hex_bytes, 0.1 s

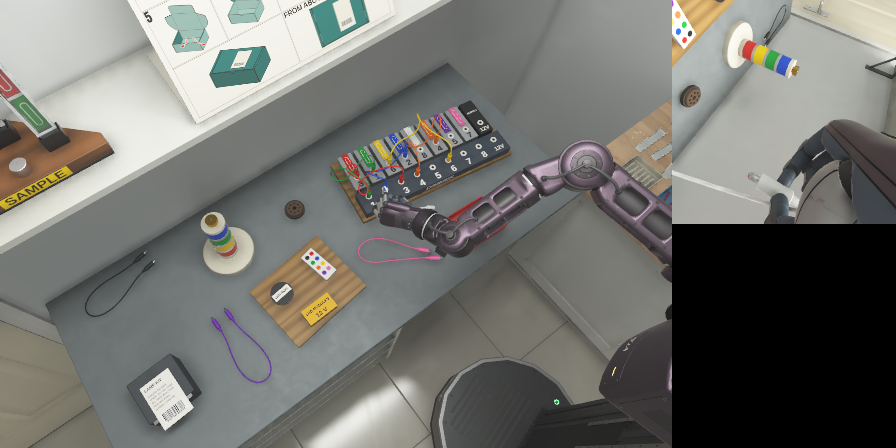R 95 973 519, -17 38 91, -98 1 -19, 1, tips 14 28 90, 16 45 92, 6 38 52, -9 36 47, -19 36 43. Base. Camera 1261, -2 91 42, 100 2 0

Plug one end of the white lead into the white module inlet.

819835804800800800FFF800800800800800800800800800800800800800800800800800800
